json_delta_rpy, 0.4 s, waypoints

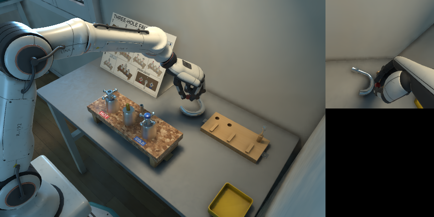R 719 -102 119, 2 0 -100, 66 -75 1, 12, tips 21 50 176, 34 83 178, 9 82 178, -14 61 79, -31 60 72. Base. Camera 86 -519 777, 54 47 -70, 66 -76 -1

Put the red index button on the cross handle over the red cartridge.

{"arm": {"position": {"x": -105.5, "y": 89.9, "z": 51.3}, "rotation": {"roll": 0.3, "pitch": 1.0, "yaw": 8.6}, "grip": 0.00, "thumb": {"thumb_x": 1.9, "thumb_y": 16.7, "thumb_z": -5.0}, "index": {"index_x": -1.1, "index_y": -7.9, "index_z": -2.2}, "middle": {"middle_x": 0.2, "middle_y": -8.0, "middle_z": -3.2}, "ring": {"ring_x": -0.1, "ring_y": 0.2, "ring_z": -0.6}, "little": {"little_x": 0.5, "little_y": 0.1, "little_z": 0.3}}, "base": {"forward": -0.1, "left": 0.0, "turn_left": 0.0}}
